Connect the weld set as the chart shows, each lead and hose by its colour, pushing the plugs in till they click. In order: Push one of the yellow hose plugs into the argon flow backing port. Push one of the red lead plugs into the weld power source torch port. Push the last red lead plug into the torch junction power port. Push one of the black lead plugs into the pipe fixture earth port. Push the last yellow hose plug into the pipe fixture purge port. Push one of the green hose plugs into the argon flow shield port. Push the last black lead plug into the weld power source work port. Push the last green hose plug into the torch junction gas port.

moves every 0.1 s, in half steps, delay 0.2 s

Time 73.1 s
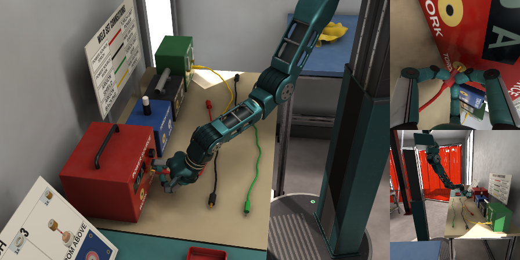C539 R462722482428551547488424564016t500480636i507504633m483510636e551665507

Rt500509494i495497496m511491492
R496498499501500502500t500510493i496498497m512490491
R504498499i498499499m512490490
R511496496500500500500i500500501m512489490
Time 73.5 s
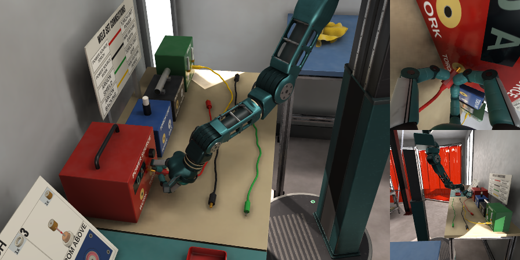C539 R462722482428551547488424564012t500480636i503502630m483510636e551665506

R509498497500504494500t500509494i503502503m510490492
R501498497498506488500t500508495i505503505m508492493
R494496496497508484500m509491493
R494496496497508484500i503502503m509491493
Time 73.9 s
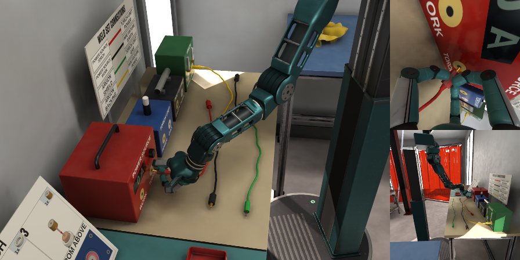C539 R463721482430553548487424564012t500480636i503502630m483510636e551664506

R494494496497508484500i500501500m509491492
R495496498497506484500m509492493
R494498502499504490500m509492493
R494502506m509492493
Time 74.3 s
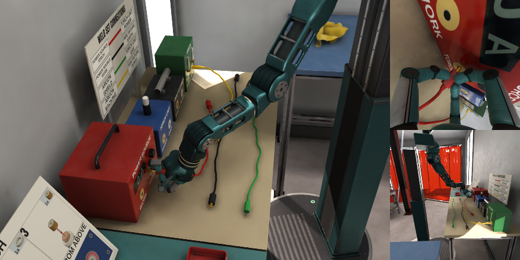C539 R462721481439561550483428567015t500480636i506504632m483510636e545659503

R494504508t500507495m509492493
R493502509501498502500m509492493
R487498505501496508500t500508494i499500500m510491492
R485494501502494512500t500509494i498499500m511491491
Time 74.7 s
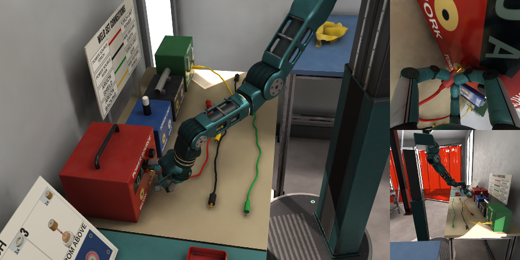C539 R461721482442563551481428567014t500480636i505503631m483510636e543658503

R487494498t500510493i497499499m512490490
Ri498499499m512490490
Ri497499498m512490490
R491496499m512490490
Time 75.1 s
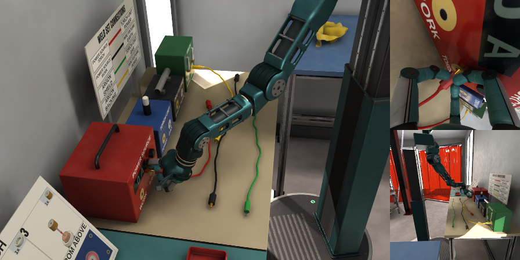C539 R460721482437560550482427566012t500480636i503502630m483510636e545659503

Rm512490491
Rm512490491
Rm512490491
R485496501m512490491
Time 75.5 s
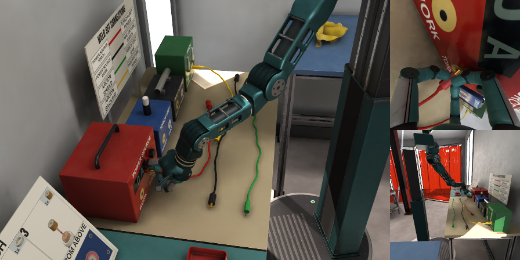C539 R460721482437560550483427566011t500480635i501501629m483510636e544659503

R482496502501498504500t500507495m509493493
R486496503t500503499m503497498
R496498501499498504500t500499500i501501501m499500500
R523504498502484518500i503502501m499501500
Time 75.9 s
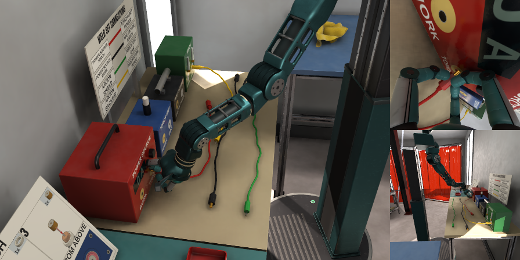C539 R460721482437559550483426565010t500480635i500500628m483510636e544659503

R554514496508468535500t500498500m498501500
R557512499510470535500t500497500i503502500m497502500
R530500500505484520500t500496501i512507506m496502500
R504498501t500507501i510506508m504498500
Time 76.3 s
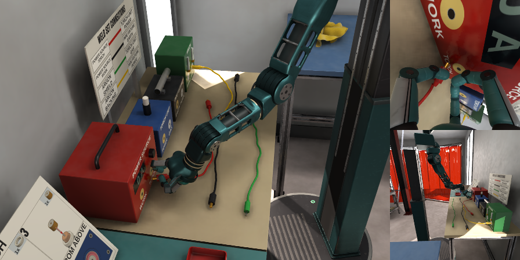C539 R463722481424549543485423562013t500479635i502501629m482510636e555668509

R492504501t500507501m504498500
R490504501t500507500
R492500501m504498500
R491498503t500502499i498499499m503499499
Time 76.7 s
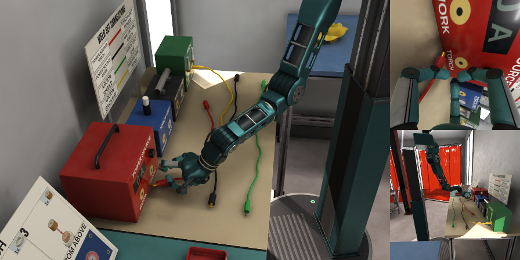C539 R466722481418542539488420559017t500483637i512507636m483510636e560671512

R487498505t500501500i501500500m502499500
R482498504m502499500
R480500503
R480500503
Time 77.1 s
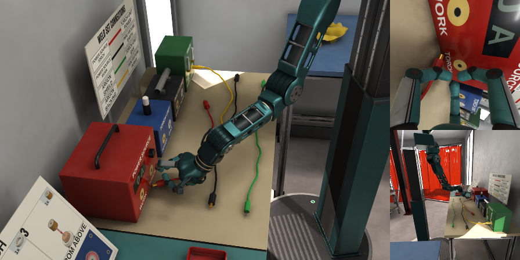C539 R464722482418541539488420559014t500485636i512507636m486508636e558670511

R482500504
R488498502
R494498502
hold
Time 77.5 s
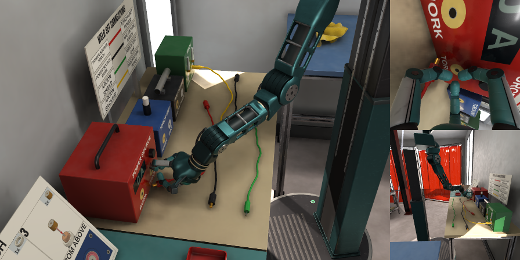C539 R460722483418541539488420559014t500485636i513508636m487507636e555668510

hold
R502500499t500499500m499500500
R513498495t500495500i504502500m496502500
R523496494t500497500i503502500m497502500
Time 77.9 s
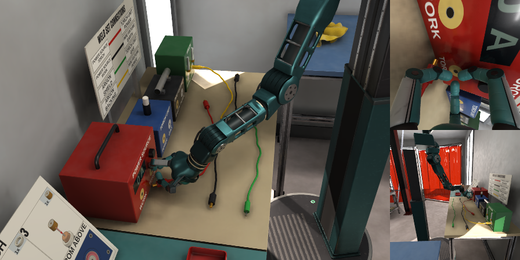C539 R459722483418542539488420559014t500485636i513508636m487507636e555668510

R526496495496492495500t500493500i507504500m493504500
R521498499490484489500t500491500i508505500m492505500
R516498497484476484500
R513500495481472481500
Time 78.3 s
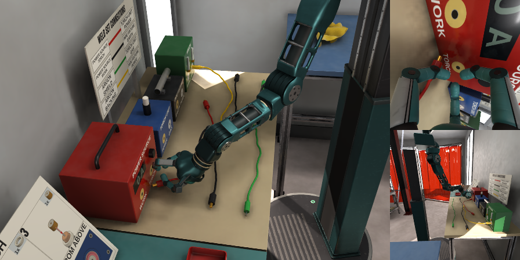C539 R464721482417546533481423561029t500477637i519511636m481511636e560671514

R509504495479468476500
R504508494475466473500
R502510493474466473500
R500512494472468476500
